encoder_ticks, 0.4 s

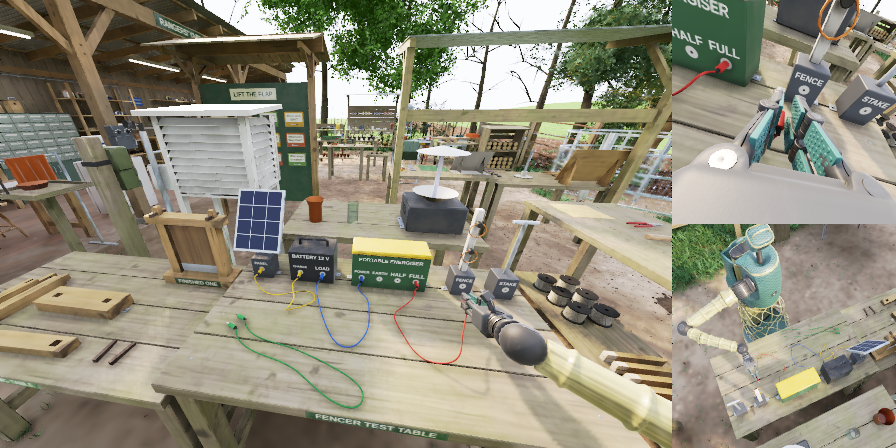R joints 133 109 34 134 10 49 71, 615 -544 93, 90 -21 -38, -23 -97 -1, 13. Torso joints 595. Head -10 26. Camera 141 -16 655, 89 -15 -44, -17 -99 0
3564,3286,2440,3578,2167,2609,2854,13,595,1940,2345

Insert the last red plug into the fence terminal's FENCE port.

3596,3255,2395,3510,2141,2600,2904,0,595,1941,2345
